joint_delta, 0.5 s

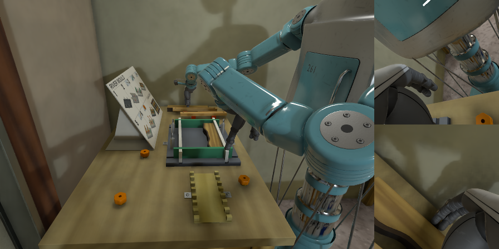R joints 35 50 -25 54 27 -76 85, 445 -625 30, 0 14 -99, -3 -99 -14, 53, tips 15 13 124, 22 81 126, 4 81 126. L joints 57 16 -64 94 91 -97 -77, 327 20 143, 0 0 -100, 86 50 0, 96, tips 15 9 124, 22 -103 125, 4 -103 126. Torso joints 383. Base. Camera 524 533 431, -6 -91 -41, -100 6 2

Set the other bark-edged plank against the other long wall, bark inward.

R502490497481494516500488t500502500i500489500m500489500 Lt500499500i500500500m500500500 B500500500
